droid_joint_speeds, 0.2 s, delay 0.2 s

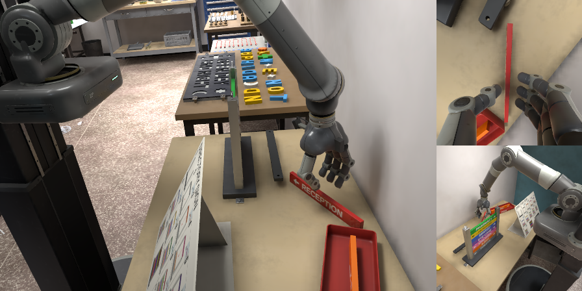R joints -12 65 -12 79 16 40 -62, 710 61 84, 7 7 -99, 79 60 10, 29, tips 0 -27 176, 30 25 178, 0 25 178, -30 24 178. Torso joints 893. Base. Camera 607 -716 623, -19 86 -48, 98 17 -9

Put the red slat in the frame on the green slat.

[-0.01, 0.01, 0.00, -0.01, 0.00, 0.00, 0.01, 0.81, 0.000, 0.000, 0.000, 0.000, 0.000, 0.000, 0.000, 0.000, 0.000, 0.000, 0.000, 0.000, 0.000, 0.000, 0.000, 0.00]
